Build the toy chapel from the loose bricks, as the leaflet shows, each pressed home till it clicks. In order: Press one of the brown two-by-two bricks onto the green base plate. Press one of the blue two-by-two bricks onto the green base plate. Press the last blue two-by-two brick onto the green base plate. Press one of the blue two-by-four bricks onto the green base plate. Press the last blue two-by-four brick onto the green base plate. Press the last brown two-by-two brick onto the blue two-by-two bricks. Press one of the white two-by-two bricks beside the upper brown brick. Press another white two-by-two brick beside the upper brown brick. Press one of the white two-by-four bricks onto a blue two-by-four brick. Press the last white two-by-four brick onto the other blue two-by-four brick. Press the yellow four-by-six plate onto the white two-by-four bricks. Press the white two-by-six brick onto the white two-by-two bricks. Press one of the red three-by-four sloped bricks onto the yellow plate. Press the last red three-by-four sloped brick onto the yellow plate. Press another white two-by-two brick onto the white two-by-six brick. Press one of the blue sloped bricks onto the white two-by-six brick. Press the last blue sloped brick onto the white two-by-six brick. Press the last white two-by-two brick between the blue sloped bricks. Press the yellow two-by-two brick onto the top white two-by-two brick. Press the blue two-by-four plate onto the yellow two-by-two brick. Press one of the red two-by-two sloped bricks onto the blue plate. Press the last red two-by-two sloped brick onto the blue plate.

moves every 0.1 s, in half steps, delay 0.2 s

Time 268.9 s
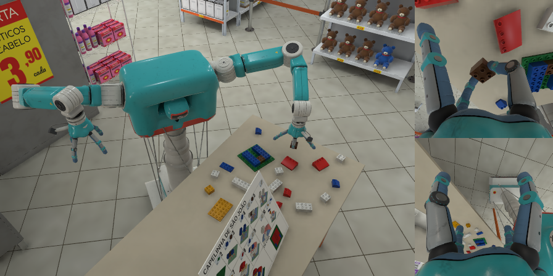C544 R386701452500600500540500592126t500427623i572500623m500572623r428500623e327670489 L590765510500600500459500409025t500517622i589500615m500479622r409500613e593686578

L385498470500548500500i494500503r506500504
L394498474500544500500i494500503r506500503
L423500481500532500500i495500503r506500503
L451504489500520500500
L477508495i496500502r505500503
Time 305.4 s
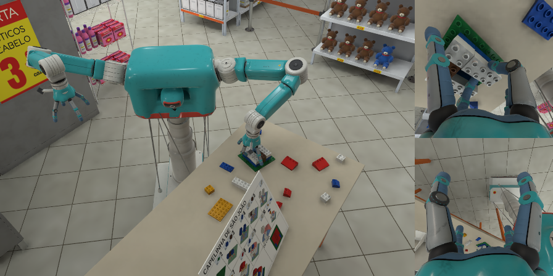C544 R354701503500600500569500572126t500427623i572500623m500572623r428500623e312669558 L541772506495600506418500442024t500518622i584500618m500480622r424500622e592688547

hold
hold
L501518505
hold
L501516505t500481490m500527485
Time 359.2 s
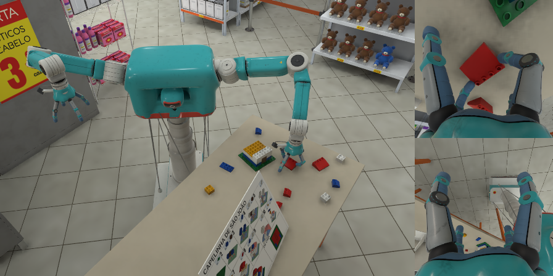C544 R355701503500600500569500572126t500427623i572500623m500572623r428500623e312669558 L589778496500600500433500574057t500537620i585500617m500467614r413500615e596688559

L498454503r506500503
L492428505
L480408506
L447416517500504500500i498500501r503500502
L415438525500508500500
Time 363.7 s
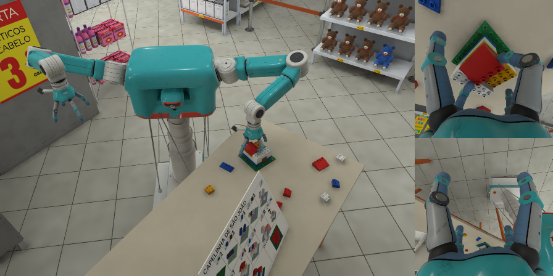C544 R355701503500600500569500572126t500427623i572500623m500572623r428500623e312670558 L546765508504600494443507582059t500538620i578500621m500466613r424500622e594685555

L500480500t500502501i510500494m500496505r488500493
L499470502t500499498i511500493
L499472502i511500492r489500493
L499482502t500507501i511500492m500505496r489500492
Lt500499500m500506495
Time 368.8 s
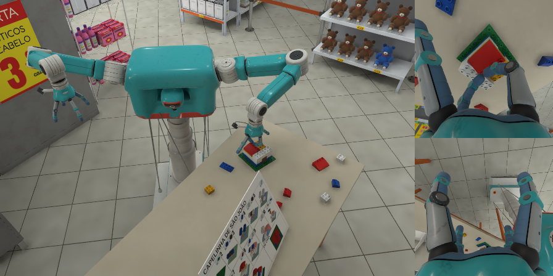C544 R355701503500600500569500572126t500427623i572500623m500572623r428500623e312670558 L545758506500600500439500579002t500508611i596500609m500492611r405500610e594683555

L520476498500490500500
L535480496500480500500
L548492494500472500500
L559498491500468500500
L563498492500466500500
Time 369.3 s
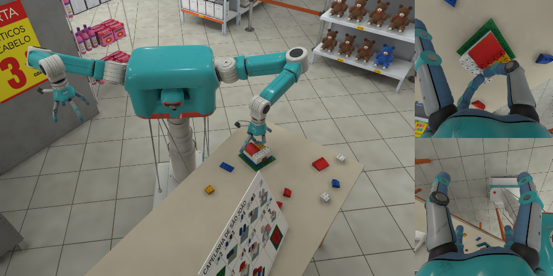C544 R355701503500600500569500572126t500427623i572500623m500572623r428500623e312670558 L548755506500600500435500576002t500508611i596500609m500492611r404500608e594682558

L563498492500466500500
L563498492500466500500
L563498492500466500500
L563498492500464500500
L562498491498464499500
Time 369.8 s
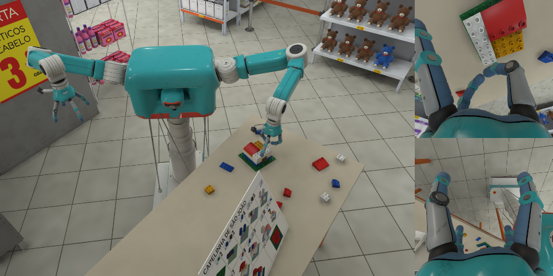C544 R355701503500600500569500572126t500427623i572500623m500572623r428500623e312670558 L565755503500600500413500550002t500508611i596500609m500492611r404500608e595681566

L562498491498466499500
L563498492500466500500
L563498492500466500500
L563498492500464500500
L562498491500464500500
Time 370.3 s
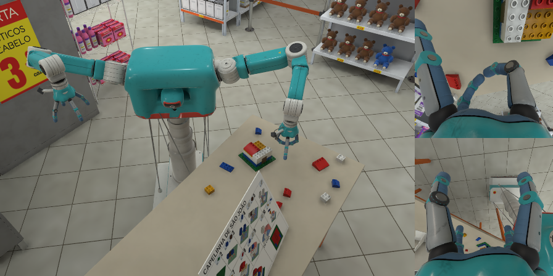C544 R355701503500600500569500572126t500427623i572500623m500572623r428500623e312670558 L582755500500600500402500520002t500508611i596500609m500492611r404500608e596681569

L562498491500466500500
L562498491500466500500
L563498492500466500500
L563498492499466497500
L562502491499466497500
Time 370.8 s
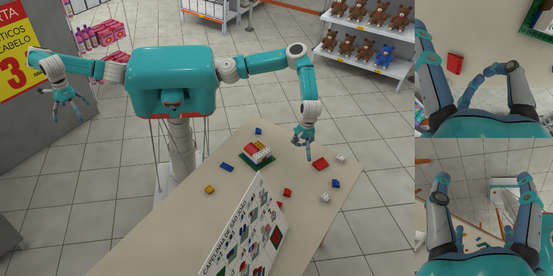C544 R355701503500600500569500572126t500427623i572500623m500572623r428500623e312670558 L599755498499600500401499487002t500508611i596500609m500492611r404500608e596682567

L562510491500466500500
L560536490500466500500
L555560491500470500500e496520460
L541562494498478499500
L526542495498486499500
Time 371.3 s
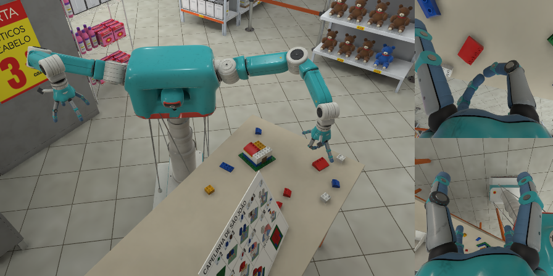C544 R355701503500600500569500572126t500427623i572500623m500572623r428500623e312670558 L616759495500600500410500456002t500508611i596500609m500492611r404500608e596686562

L513524501
hold
hold
hold
hold
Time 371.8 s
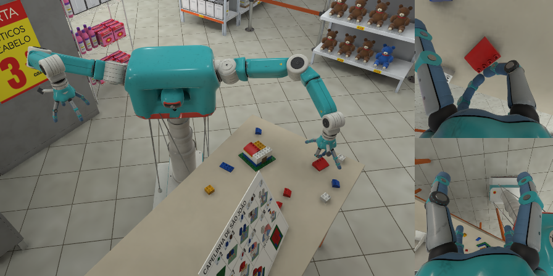C544 R355701503500600500569500572126t500427623i572500623m500572623r428500623e312670558 L623769494500600500416500446002t500508611i596500609m500492611r404500608e595689556

hold
L500500500t500508500m500491500
Lt500517500m500483500
L499502502t500523502m500476503
L499502502t500521506m500473511
L500502500500502500500t500521511m500479511
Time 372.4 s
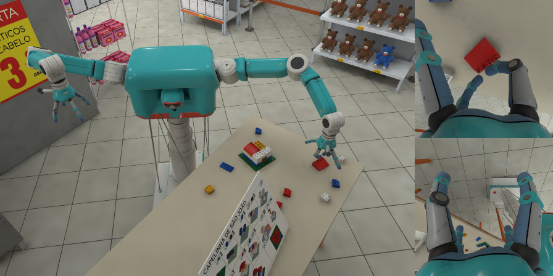C544 R355701503500600500569500572126t500427623i572500623m500572623r428500623e312670558 L622770494500600500416500446016t500515611i596500609m500486611r404500608e595689556

L498502499m500486508
L498502499
L500502500
hold
L500502500500502500500
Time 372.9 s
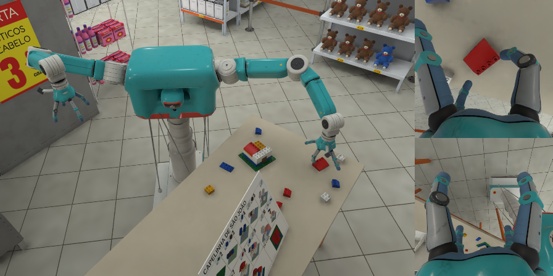C544 R355701503500600500569500572126t500427623i572500623m500572623r428500623e312670558 L622771494500600500415500447072t500543623i596500609m500457623r404500608e595690555

L500502500
L500504500
L499514502
L499524502
L500524500
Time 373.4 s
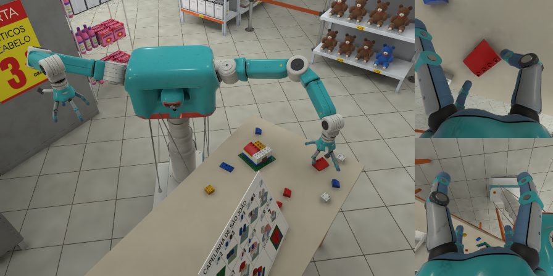C544 R355701503500600500569500572126t500427623i572500623m500572623r428500623e312670558 L622772494500600500415500448074t500544623i596500609m500457623r404500608e595690555

L500516500t500496497m500505496
L501508503t500495496m500506495
L501502503t500494495m500505495
L500500500t500494495m500504495
L500502500t500495495m500504495
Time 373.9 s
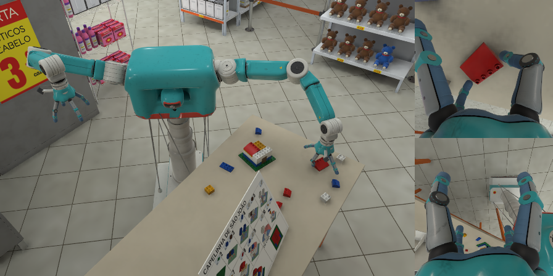C544 R355701503500600500569500572126t500427623i572500623m500572623r428500623e312670558 L622777494500600500415500447066t500540621i596500609m500461620r404500608e595693553

L500504500m500505495
L499504502t500498500m500503500r500500501
L499504502t500497503i498500501m500506501r501500502
L499504502i497500503r503500503
L500508500t500497501i496500503r505500504
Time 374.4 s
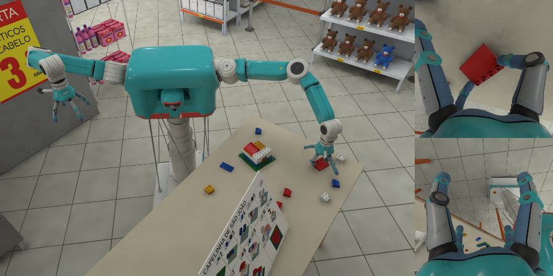C544 R355701503500600500569500572126t500427623i572500623m500572623r428500623e312670558 L622778494500600500415500447057t500536615i596500609m500465614r404500608e595693553

L500512500i495500504
L499510502t500496499
L499508502500502500500i496500503r499500499
L499504502
L499496502
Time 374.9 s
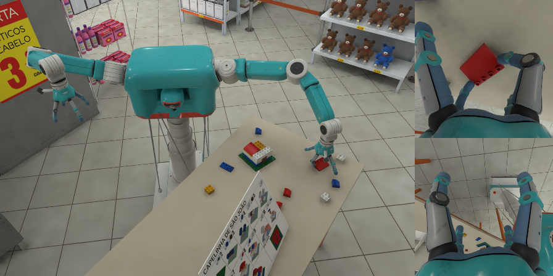C544 R354701503500600500569500572126t500427623i572500623m500572623r428500623e312670558 L622778494500600500415500447057t500537618i591500613m500466615r411500615e595693553

L499490502
L499482502
L493470503500494500500t500495497i498500501m500508496
L482456506500486500500t500494497i497500502m500509496r498500498
L457432514499472502500t500493497i497500502m500510495r499500499
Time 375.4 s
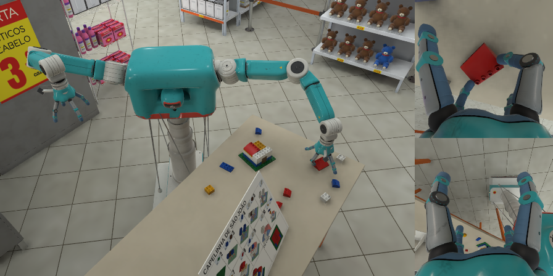C544 R355701503500600500569500572126t500427623i572500623m500572623r428500623e312670558 L622777494500600500415500448057t500536618i588500615m500466616r412500615e595692554

L431410521499454502500i496500502m500511496
L411416528500440500500t500493497i496500502m500510496r499500499
L398438530500432500500t500494496i495500503m500509494r499500499
L399466528499430502500t500503498i513500491m500504499r489500491
L435488519499454502500t500502498m500504501
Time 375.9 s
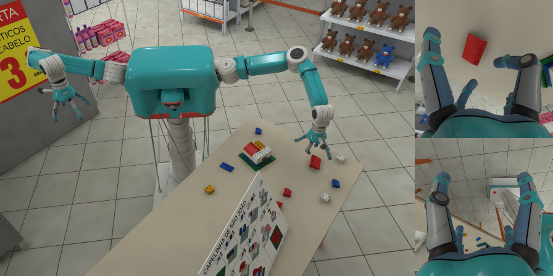C544 R355701503500600500569500572126t500427623i572500623m500572623r428500623e312670558 L608759498500600500436500423040t500529615i583500618m500476612r414500617e596683566

Lt500501499
L497500501502496501500t500498499m500504501
L500498500m500505500
Lm500505500
Lt500493500m500505500
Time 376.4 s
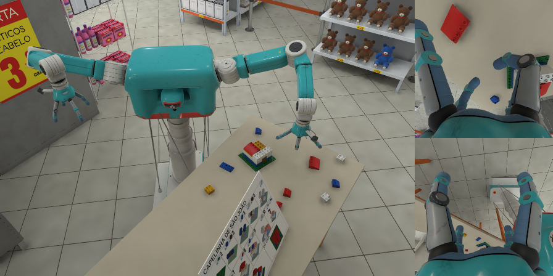C544 R355701503500600500569500572126t500427623i572500623m500572623r428500623e312670558 L594755501500600500464500407033t500528611i595500609m500482611r406500611e596681571

Lm500505500r498500498
Lt500494500m500505500
L499498502t500495500m500505500
Lt500495500m500506500
Lt500495500m500506500
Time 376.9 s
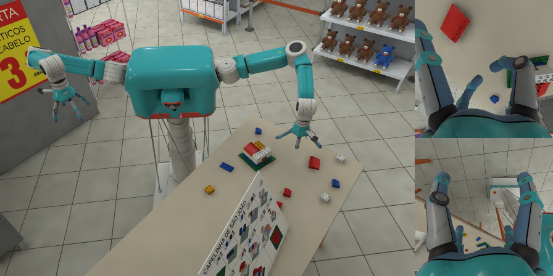C544 R355701503500600500569500572126t500427623i572500623m500572623r428500623e312670558 L594755501500600500465500406020t500522611i596500609m500488612r406500611e596681571

Lt500495500m500506500
Lt500495499m500504499
Lt500495499
L502500501t500501500m500489500r497500497
L507502500t500511500m500480500
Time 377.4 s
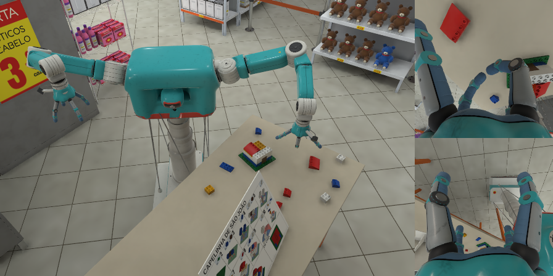C544 R355701503500600500569500572126t500427623i572500623m500572623r428500623e312670558 L594755501500600500464500407004t500514611i596500609m500496612r406500611e596681571

L516508496500498500500t500520501m500473501r498500498
L526516492t500520505m500471509
L534522490500498500500t500522512m500476512
L541526490500498500500m500484509r498500498
L542528488500496500500
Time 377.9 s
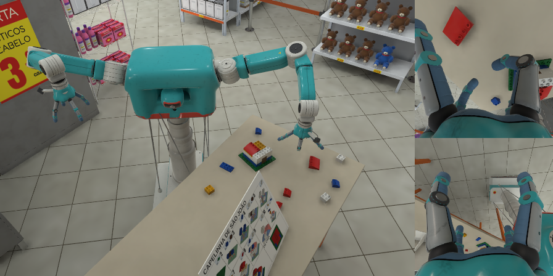C544 R355701503500600500569500572126t500427623i572500623m500572623r428500623e312670558 L597757500500600500465500406043t500529613i596500609m500473614r407500611e596682569

L543528486r498500498
L542526485498498499500r498500498
L541526490498496499500r498500498
L536522491r498500498
L526516492500498500500
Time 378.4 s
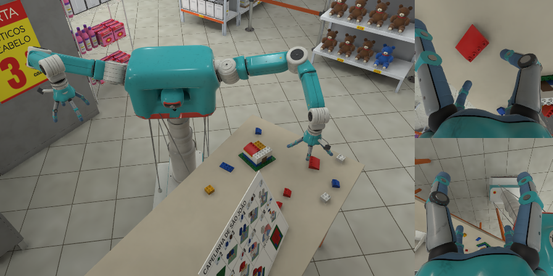C544 R355701503500600500569500572126t500427623i572500623m500572623r428500623e312670558 L608765497500600500468500405073t500544624i596500609m500457623r408500613e596685563

L518508494
hold
Lr496500497
hold
hold
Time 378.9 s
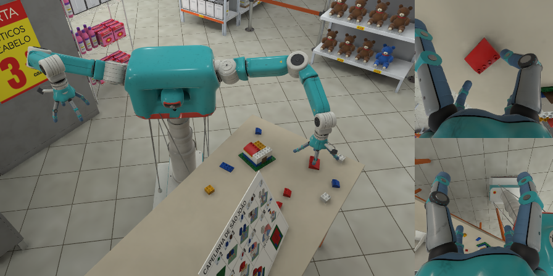C544 R355701503500600500569500572126t500427623i572500623m500572623r428500623e312670558 L615769495500600500470500405073t500544623i596500609m500457623r410500614e596688559

L500508500r497500497
L498518499r497500497
L497526501r497500497
L500528500
L500526500
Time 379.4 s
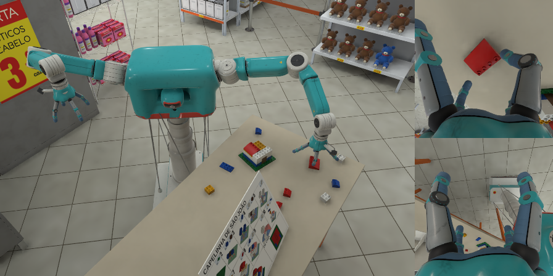C544 R355701503500600500569500572126t500427623i572500623m500572623r428500623e312670558 L615771495500600500470500405073t500544623i596500609m500457623r407500611e596689559

L499518502t500496497m500505496
L501508503t500495496m500506495
L501502503t500495495m500505495
L500500500t500495495m500504495
L500502500t500495495m500504495
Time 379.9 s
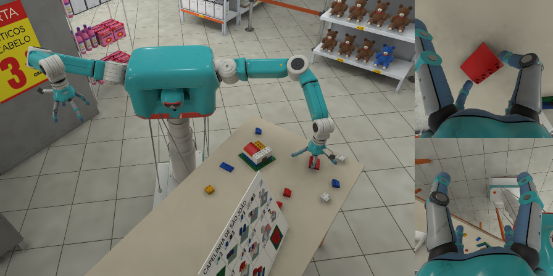C544 R355701503500600500569500572126t500427623i572500623m500572623r428500623e312670558 L614777495500600500470500405066t500540621i596500609m500461620r407500611e596691557

L499502502t500496496m500505495
L499504502t500497499m500502500
L502504501t500497502i499500501m500506500r498500499
L500506500i497500502r500500499
L500508500i497500503r501500501
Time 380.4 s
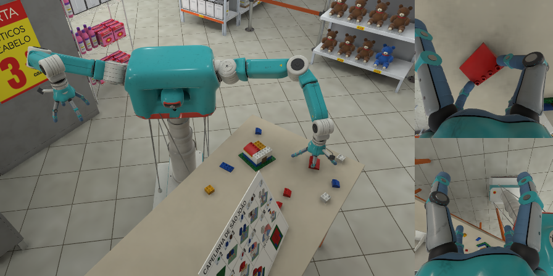C544 R355701503500600500569500572126t500427623i572500623m500572623r428500623e312670558 L614778495500600500470500405056t500535615i596500609m500466613r407500611e596691557

L502510501i497500502r503500503
Li496500503r505500504
Lr503500502
L502504501i496500503
L501498503r502500501
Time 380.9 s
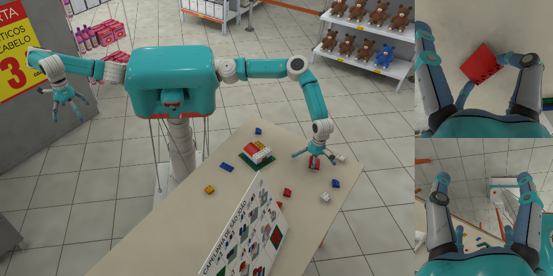C544 R354701503500600500569500572126t500427623i572500623m500572623r428500623e312670558 L614778495500600500470500405056t500536618i591500612m500466614r409500613e596691556

L501492503
L499484502
L493472503500496500500t500494497i499500501m500507497
L482462506500492500500m500506497r501500501
L458436512500482500500i498500501m500507496r502500502
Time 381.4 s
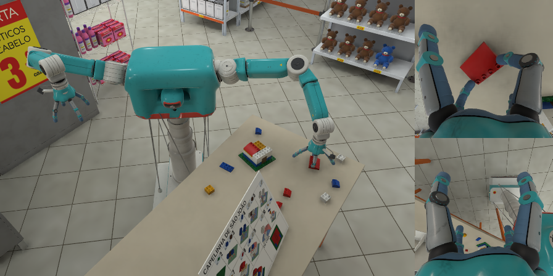C544 R355701503500600500569500572126t500427623i572500623m500572623r428500623e312670558 L614777495500600500470500405053t500535618i588500615m500468615r412500615e596690557

L429416520500470500500t500494497m500509496r504500502
L405416529500460500500t500493497i498500501m500510496r504500502
L390432534499454502500t500491496i496500502m500511495r503500502
L385458536499450502500i495500503m500512495r504500502
L383482535502448501500t500490496i494500503m500513494r505500503
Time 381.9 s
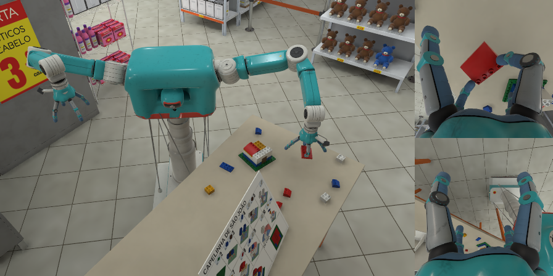C544 R355701503500600500569500572126t500427623i572500623m500572623r428500623e312670558 L600760499501600500490500400054t500535617i586500617m500468614r416500617e596683567

L382494534502448501500t500489495i495500503m500514493
L383498535499450502500i495500502r505500502
L390498534499452502500
L403498530499456502500
L428502522501468503500i499500501m500514494r501500501
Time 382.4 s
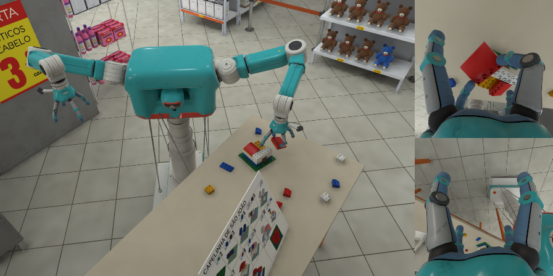C544 R355701503500600500569500572126t500427623i572500623m500572623r428500623e312670558 L569755508501600500535500406054t500535616i579500620m500468614r421500620e596680572

L455506513501480503500
L477510507
L493512503
hold
hold
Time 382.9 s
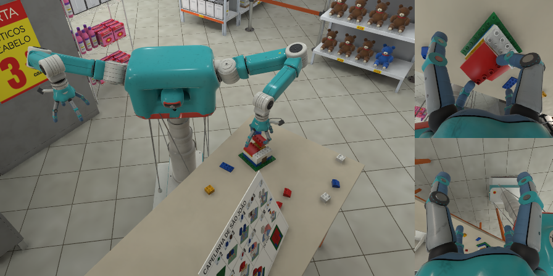C544 R355701503500600500569500572126t500427623i572500623m500572623r428500623e312670558 L552756513500600500557500418054t500535616i576500622m500468614r424500622e595682567

hold
L498502503498498496500
L496508507495498492500
L496512507497500493500
L498514503
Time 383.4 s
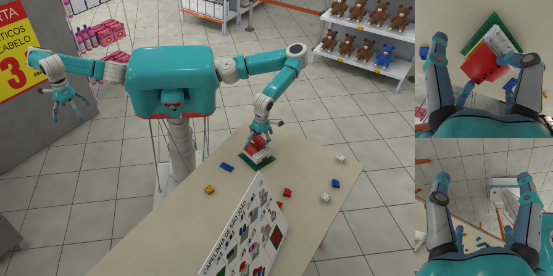C544 R355701503500600500569500572126t500427623i572500623m500572623r428500623e312670558 L552758513501600499558499418054t500535616i576500622m500468614r424500622e596682566

L498516499
L499514497
L499510497
L501506498
L501504498
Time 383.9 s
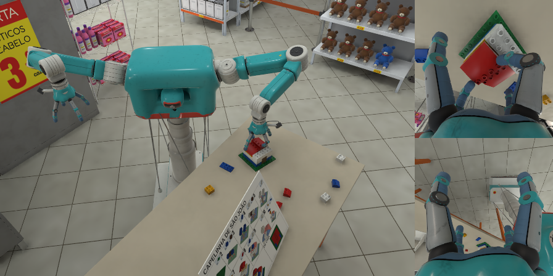C544 R355701503500600500569500572126t500427623i572500623m500572623r428500623e312670558 L551762513503600498558497418054t500535616i576500622m500468614r424500622e596683564

L500504500
L500504500
L501504503
L501508503
L501512503
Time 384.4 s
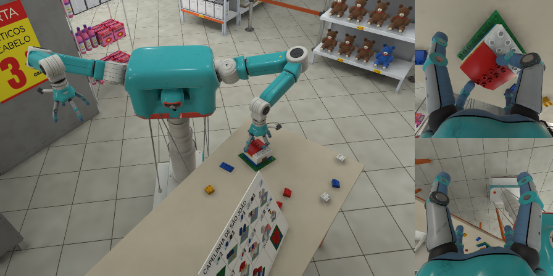C544 R355701503500600500569500572126t500427623i572500623m500572623r428500623e312670558 L551764513503600498558496418054t500535616i576500622m500467613r424500622e596684563

L501512503
L501514503
hold
hold
L501506503t500491498i499500500m500511497
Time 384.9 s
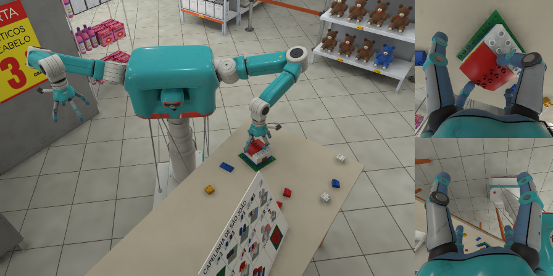C544 R354701504500600500569500572126t500427623i572500623m500572623r428500623e312670558 L551764513504600497558495418055t500536615i576500622m500467612r424500622e596684563

L501502503500500500500t500497500i499500500m500504500
L502498501t500501501i501500500m500499501
L502494501t500502502i501500500m500498503
L500494500t500503503m500496504
L500492500t500505505i502500499m500493507r497500499
L500484500t500503504i511500494m500493507r489500494
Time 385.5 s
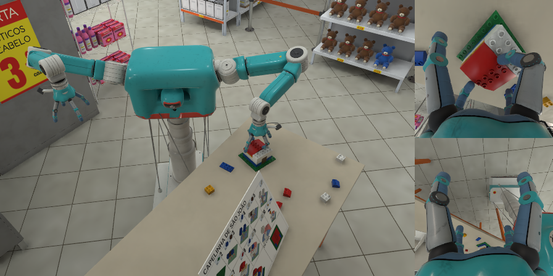C544 R355701503500600500569500572126t500427623i572500623m500572623r428500623e312670558 L551764513504600497558495418057t500537617i577500622m500466614r424500622e596684563

L499476502t500501502i512500493m500496505r488500493
L499478502i511500493r489500493
L499484502t500497498i512500491m500505495r488500491
Lt500493494m500505495
L502496501t500494493m500505495
